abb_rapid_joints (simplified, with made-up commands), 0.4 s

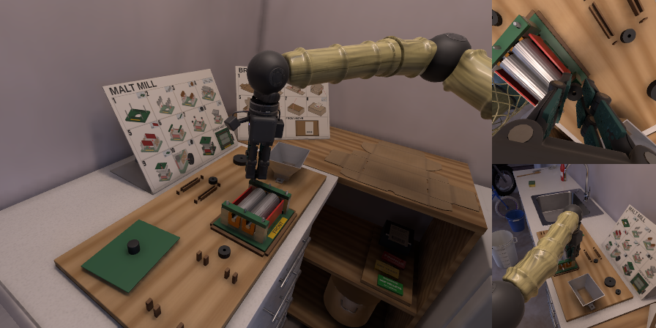R joints 114 44 69 101 -74 -83 -159, 751 -200 1030, -1 0 -100, 52 -85 0, 20. Torso joints 612. Base. Camera 519 312 1363, 40 -77 -50, -86 -50 9
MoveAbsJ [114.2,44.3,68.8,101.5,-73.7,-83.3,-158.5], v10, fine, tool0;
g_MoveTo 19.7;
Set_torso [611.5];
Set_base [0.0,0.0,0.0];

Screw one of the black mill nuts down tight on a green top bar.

MoveAbsJ [114.0,44.2,68.6,101.5,-74.0,-83.0,-158.6], v10, fine, tool0;
g_MoveTo 0.9;
Set_base [0.1,0.0,0.0];
